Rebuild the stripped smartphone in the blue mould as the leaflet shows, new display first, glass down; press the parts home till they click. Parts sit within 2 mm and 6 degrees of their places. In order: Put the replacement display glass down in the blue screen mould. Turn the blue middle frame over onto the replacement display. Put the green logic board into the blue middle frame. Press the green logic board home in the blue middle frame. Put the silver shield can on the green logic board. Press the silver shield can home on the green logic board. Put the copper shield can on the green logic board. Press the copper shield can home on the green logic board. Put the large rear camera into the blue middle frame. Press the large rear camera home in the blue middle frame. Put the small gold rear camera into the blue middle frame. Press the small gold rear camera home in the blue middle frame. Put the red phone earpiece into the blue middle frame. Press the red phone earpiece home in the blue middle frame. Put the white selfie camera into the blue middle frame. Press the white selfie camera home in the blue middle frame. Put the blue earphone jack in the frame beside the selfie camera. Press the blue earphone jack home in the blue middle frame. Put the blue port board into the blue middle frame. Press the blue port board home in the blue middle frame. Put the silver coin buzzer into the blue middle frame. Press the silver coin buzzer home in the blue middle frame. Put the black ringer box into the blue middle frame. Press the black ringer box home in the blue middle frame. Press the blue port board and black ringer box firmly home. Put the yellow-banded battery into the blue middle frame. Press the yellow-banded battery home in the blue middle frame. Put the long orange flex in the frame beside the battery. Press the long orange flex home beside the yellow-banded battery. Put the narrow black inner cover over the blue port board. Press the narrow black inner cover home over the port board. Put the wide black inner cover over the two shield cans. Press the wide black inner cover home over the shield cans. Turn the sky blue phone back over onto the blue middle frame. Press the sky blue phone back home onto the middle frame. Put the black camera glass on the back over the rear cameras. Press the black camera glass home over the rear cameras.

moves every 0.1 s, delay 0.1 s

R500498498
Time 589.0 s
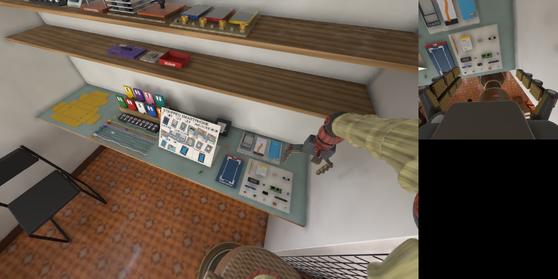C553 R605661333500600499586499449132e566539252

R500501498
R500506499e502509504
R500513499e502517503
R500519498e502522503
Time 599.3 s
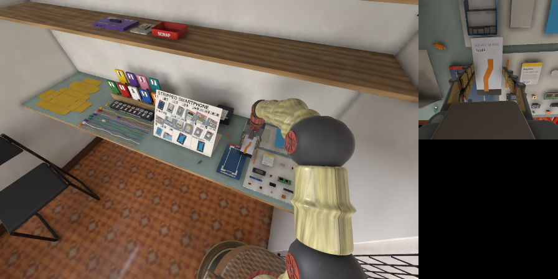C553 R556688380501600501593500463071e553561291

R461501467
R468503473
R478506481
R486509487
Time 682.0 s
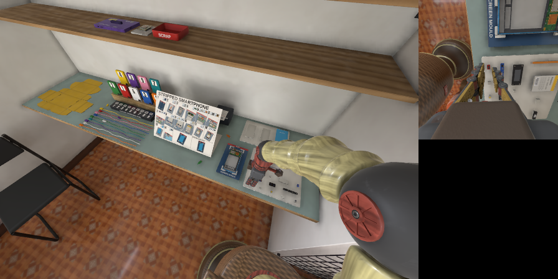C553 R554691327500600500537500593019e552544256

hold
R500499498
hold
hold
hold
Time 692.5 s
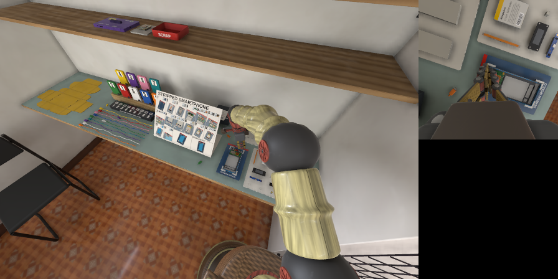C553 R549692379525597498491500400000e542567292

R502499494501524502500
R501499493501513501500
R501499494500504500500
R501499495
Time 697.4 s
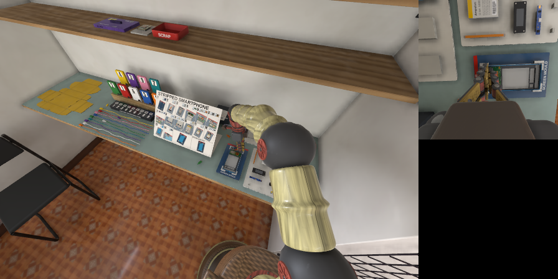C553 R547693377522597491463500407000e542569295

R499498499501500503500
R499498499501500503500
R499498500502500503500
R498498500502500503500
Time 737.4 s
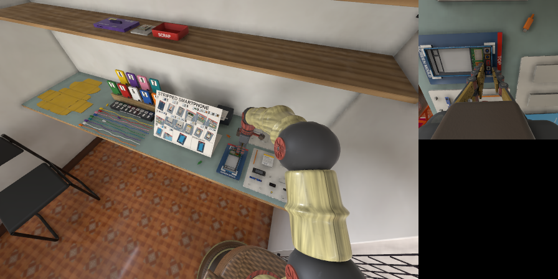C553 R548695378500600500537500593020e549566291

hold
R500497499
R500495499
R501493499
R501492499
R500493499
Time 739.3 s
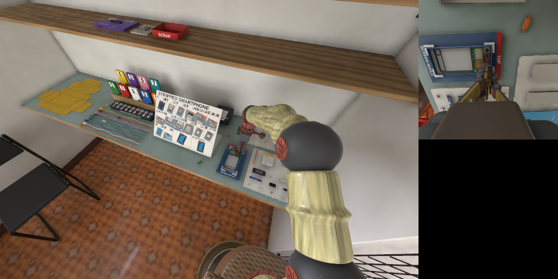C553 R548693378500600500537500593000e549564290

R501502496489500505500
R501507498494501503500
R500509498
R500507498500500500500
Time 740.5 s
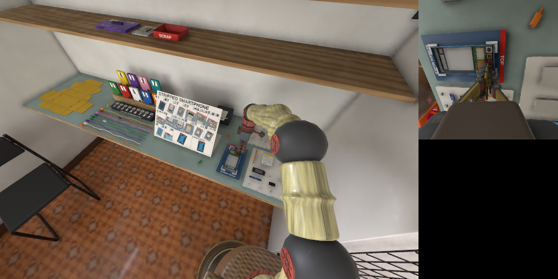C552 R549697380496599487537513592000e551572302

R500508497
R500495497
R500488497
R501482495501500501521
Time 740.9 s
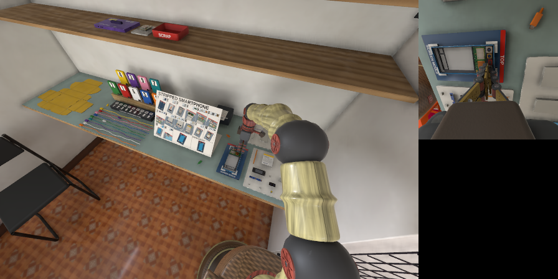C553 R549696378495599486537515592000e551571298

R503481487502500500500
R506484479503500499500
R510489470503500499500
R513492464503500499500
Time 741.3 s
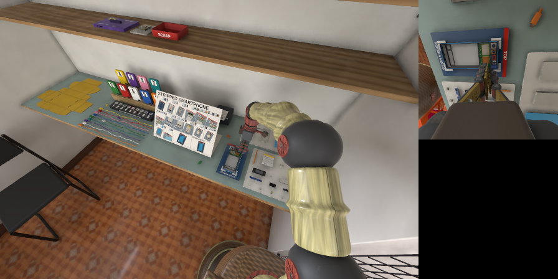C553 R550690373496599489537512592000e551564291

R514496460503500499500
R513497460503500498500
R513498460502500498500
R514498460502500499500
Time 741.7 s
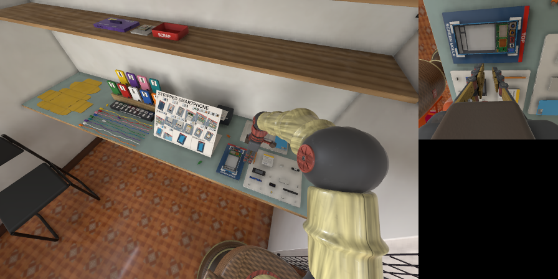C553 R555688357497600494537506593021e553555277

R514499460503500499500
R513499461503500498500
R510500468502500498500
R507500478
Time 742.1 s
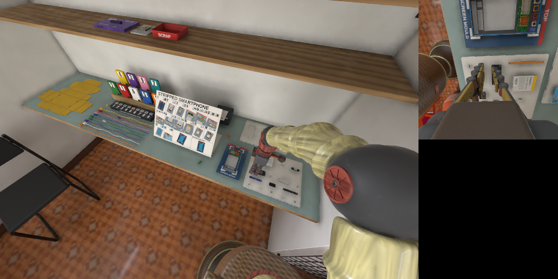C553 R561689340499600499537501593021e554548264

R504503488
R502504496500500500500
R501503498
R500501498
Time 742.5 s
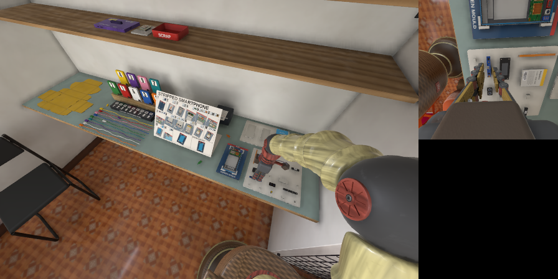C553 R563690334500600500537500593021e555547260

hold
hold
hold
hold
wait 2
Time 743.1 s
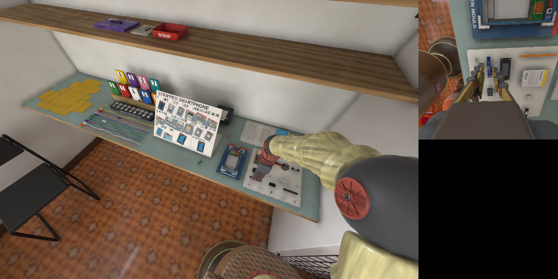C553 R563691334500600500537500593021e555547260

R502505500
R502512500
R502513500
R501509499
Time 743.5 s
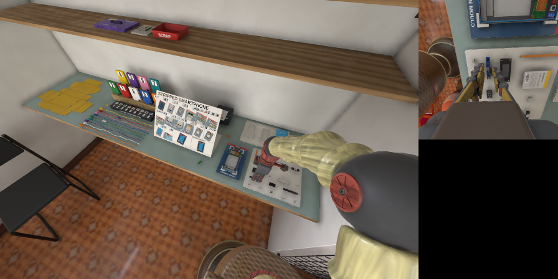C553 R564695335500600500537500593021e555549262

R500505499
R500503499
R500501499
R501500499
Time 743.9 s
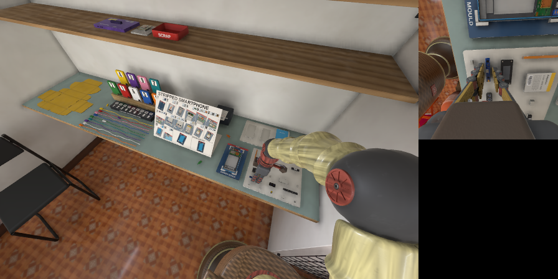C553 R564698335500600500537500593021e556550265

hold
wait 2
R500498498500500500487
hold
hold
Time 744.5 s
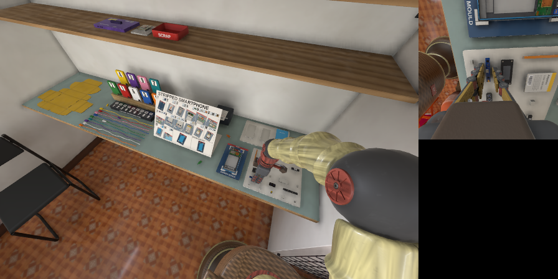C553 R564698334500600500537500593021e556550265

hold
hold
hold
hold
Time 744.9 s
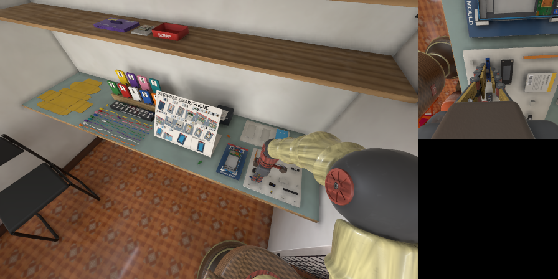C553 R564698334500600500537500593011e556550265

hold
R500495499
R499491499
R497485500
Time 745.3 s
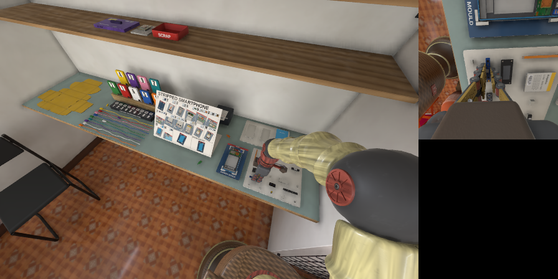C553 R564697334500600500537500593010e556550264

R491481502
R478481507
R465485512
R455491517
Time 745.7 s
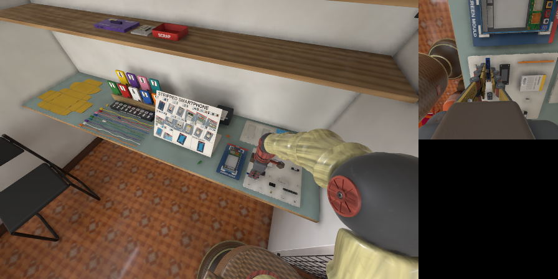C553 R557690337500600500537500593010e553548262

R451496518
R454499516
R461501513
R471502509
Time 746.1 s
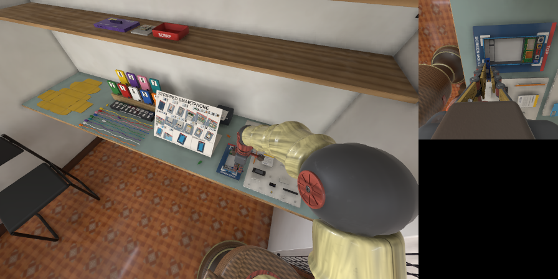C553 R537689344501600500537500593010e546549266

R480504506
R490505502
R497506500
R500504499
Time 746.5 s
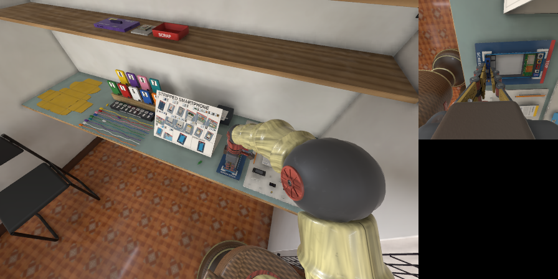C553 R530691347501600500537500593010e542551270

R501501499
hold
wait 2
R500499499
hold
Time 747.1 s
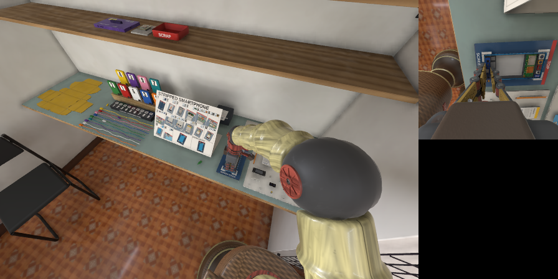C553 R530693347500600500537500593010e542552270

hold
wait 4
R501501499
R501503499
R500504499
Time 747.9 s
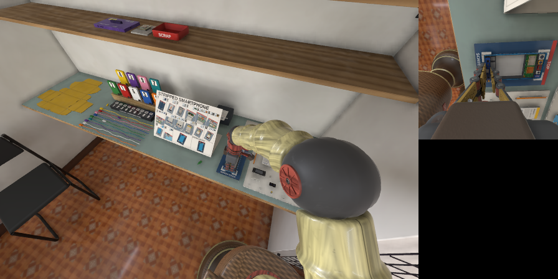C553 R530693347500600500537500593010e542552271

R500502499
R500501498
R500500498
R500500499
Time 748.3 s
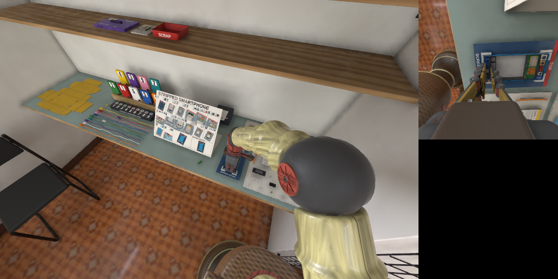C553 R530695347500600500537500593010e542553272

hold
R501499499
hold
hold
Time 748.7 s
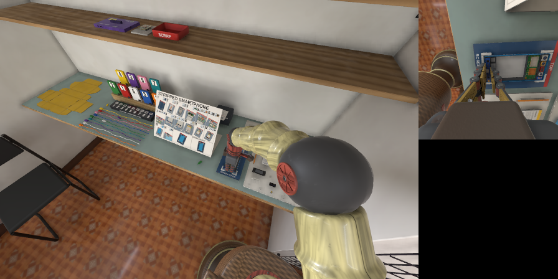C553 R530695347500600500537500593010e541553272

hold
R500498499500500500507
hold
hold
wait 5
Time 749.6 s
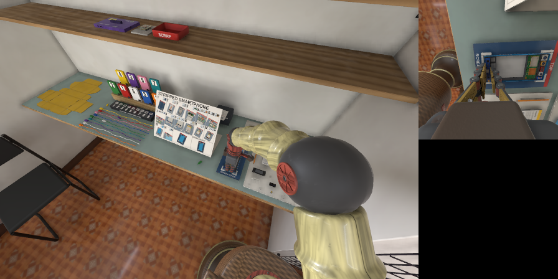C553 R530695347500600500537500593011e541553272

hold
hold
R500497498
R500495498
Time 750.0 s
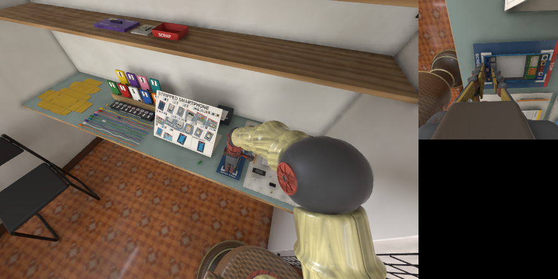C553 R530695347500600500537500593017e541553272

R500494499
R501493499
R501493499
hold
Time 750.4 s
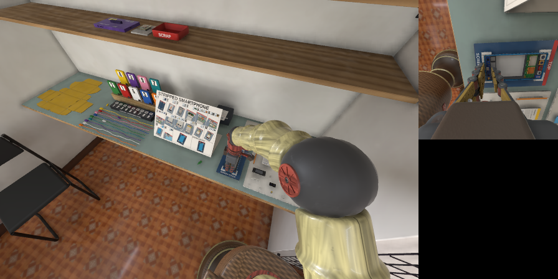C553 R530693347500600500537500593017e542553271

hold
hold
R500498499500500500483
hold
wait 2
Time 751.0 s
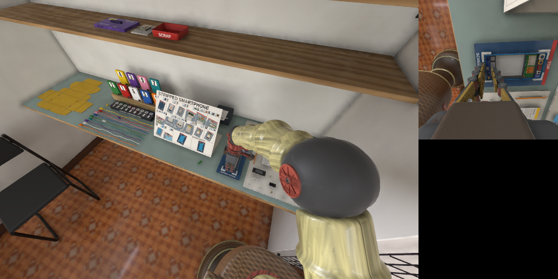C553 R530693347500600500537500593017e542552271

hold
hold
hold
hold
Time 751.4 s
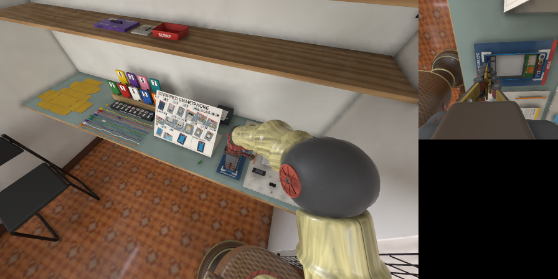C553 R530693347500600500537500593000e542552271

R502498498499500497500
R506499498497500491500
R509499498495500487500
R511499497494500486500
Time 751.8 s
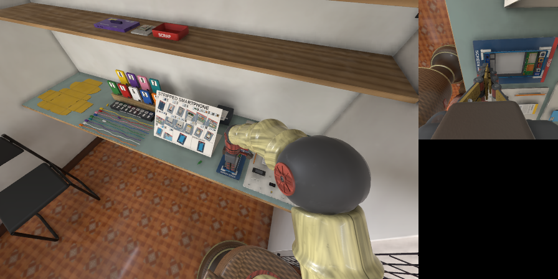C553 R531693347509600497537500593000e540553272

R508501498496500489500
R504505498
R501508498
R501508498500500500500
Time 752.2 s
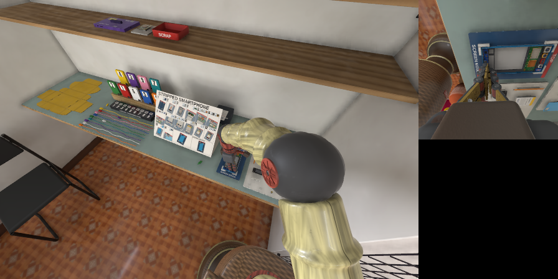C553 R534695346521597492537500593000e537556276

R501509499
R501513499
R500516498
R500520498
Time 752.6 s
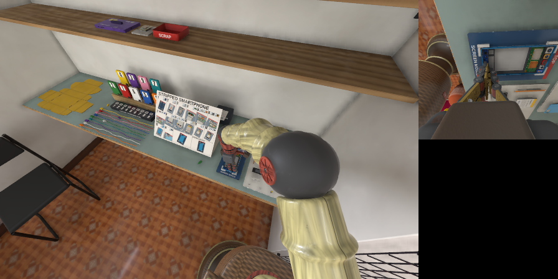C553 R534697348520598492537500593000e536557279

R500521498
hold
hold
R501507498
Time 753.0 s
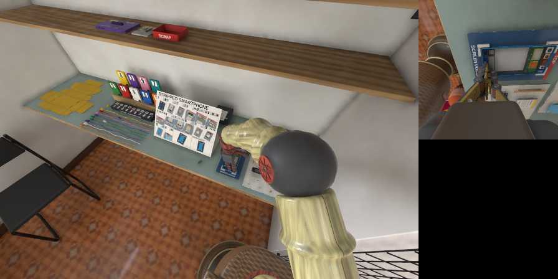C552 R533697349520598492537500593000e536558281

R501495498
R501487498
R501482497501498499520
R508481493502499501500
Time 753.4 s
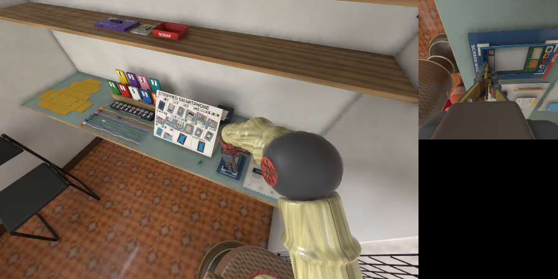C553 R534694346521597491538501592000e537556276

R516484488501499502500
R525489482501499503500
R532492478502500504500
R535495476502500504500
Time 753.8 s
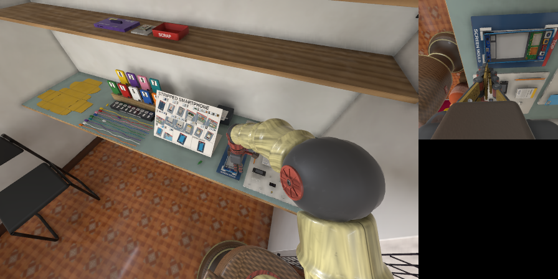C553 R543689341517598493537500593003e541551270

R536497476502500504500
R535499476502500504500
R535499477502500504500
R535499476501500504500
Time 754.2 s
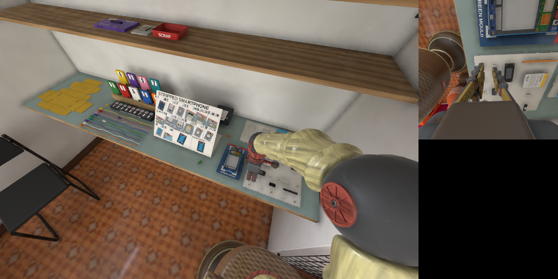C553 R558688331510599497537499593020e549546260

R535498476501500504500
R535498477502500504500
R533499477502500503500
R527500481501500502500
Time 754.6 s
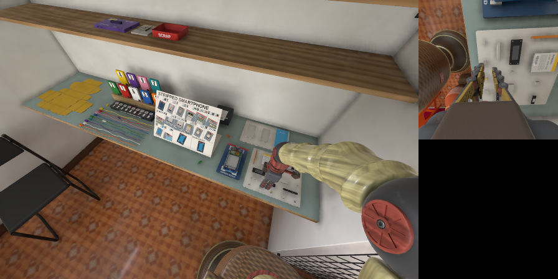C553 R573688322503600499537500593020e556543252

R519501486500500502500
R510503493
R504504497
R501503499
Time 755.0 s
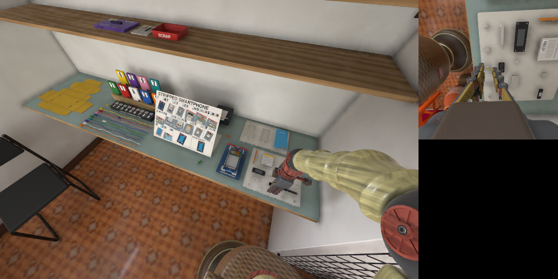C553 R579690317500600500537500593020e559543250

R500501499
R500500499
hold
hold
hold
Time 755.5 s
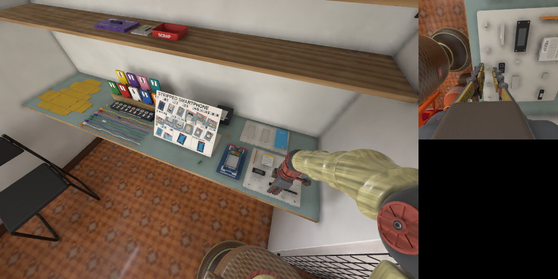C553 R580691317500600500537500593020e559544250

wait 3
R500504498
R499510498
R499511498
R500508499501499500500
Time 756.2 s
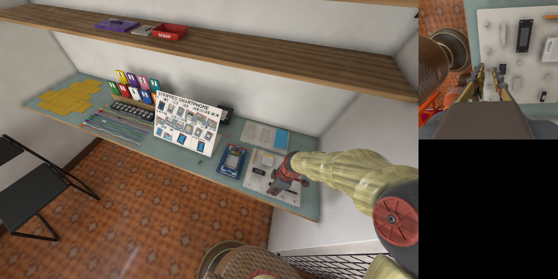C553 R579694317500600499537500593020e560545252

R500505499
R500503499
R500501499
R501500499
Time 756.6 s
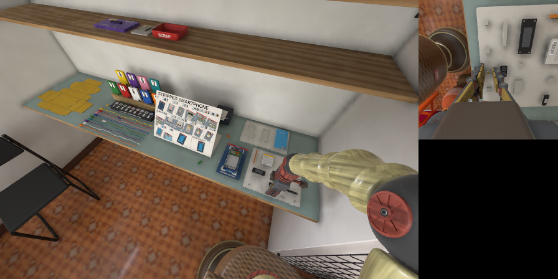C553 R579697317500600500536500593020e560546254

hold
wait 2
R500498498500500500488
hold
R500499499
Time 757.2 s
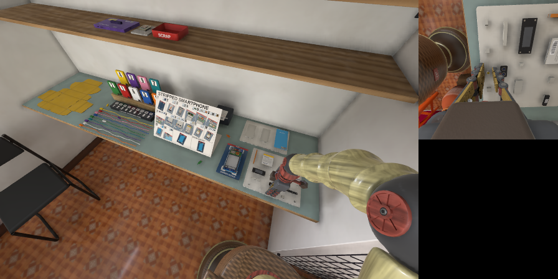C553 R579697317500600500536500593020e561546254

hold
hold
hold
hold
